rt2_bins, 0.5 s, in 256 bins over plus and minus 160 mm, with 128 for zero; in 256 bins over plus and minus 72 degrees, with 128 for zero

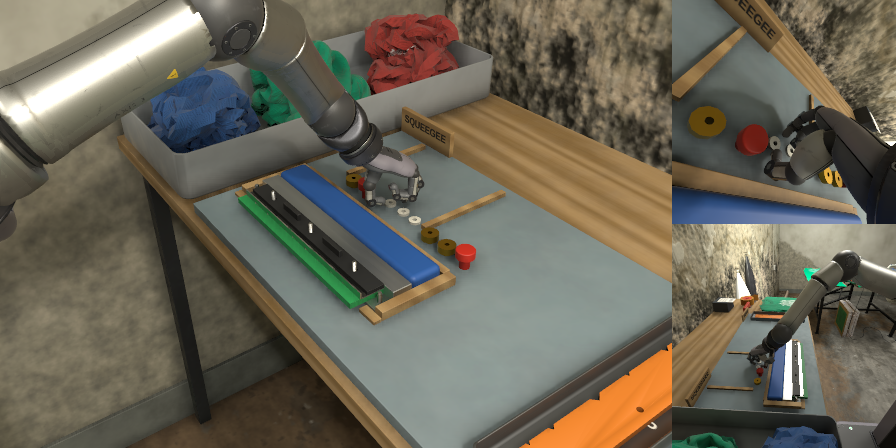R 623 -76 21, 0 0 -100, 94 -34 0, 13, tips 14 22 90, 14 57 92, 5 37 62, -8 34 55. Base. Camera 85 -756 582, 44 69 -57, 83 -55 -3

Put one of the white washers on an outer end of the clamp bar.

0 127 131 146 128 128 128 213 128 128 128 128 128 128 128 128 128 128 128 128 128 128 128
